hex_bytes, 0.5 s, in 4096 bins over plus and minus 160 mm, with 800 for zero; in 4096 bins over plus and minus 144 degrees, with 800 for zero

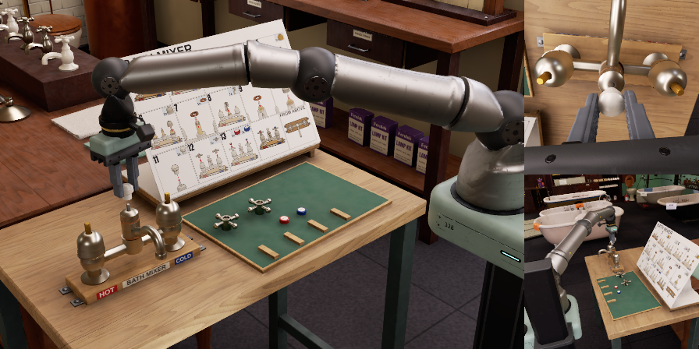R -273 666 1219, 0 100 0, -65 0 -76, 26. Base. Camera 1680, -1 47 89, 100 1 0

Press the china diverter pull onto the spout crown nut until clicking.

8057FB89E800800800FFF800800800
